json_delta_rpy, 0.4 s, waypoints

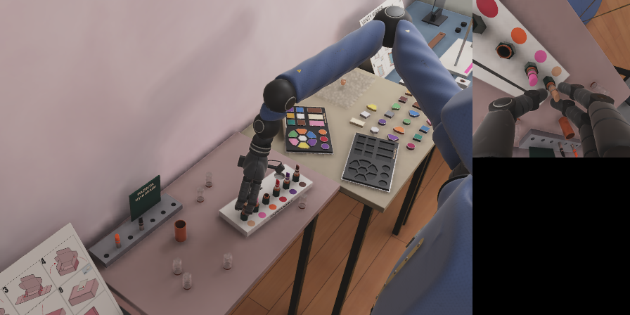R 641 -109 76, 1 34 -94, -50 82 29, 11, tips 0 -18 176, 15 21 178, -15 9 175. Camera 105 819 1211, 39 -64 -66, -83 -56 4

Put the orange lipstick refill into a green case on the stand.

{"arm": {"position": {"x": -0.1, "y": -0.3, "z": 3.7}, "rotation": {"roll": 0.0, "pitch": -0.1, "yaw": 0.0}, "grip": 0.14, "thumb": {"thumb_x": 0.0, "thumb_y": -4.1, "thumb_z": 0.4}, "index": {"index_x": 0.0, "index_y": 0.9, "index_z": 0.1}, "middle": {"middle_x": 0.0, "middle_y": 11.4, "middle_z": 2.6}}}
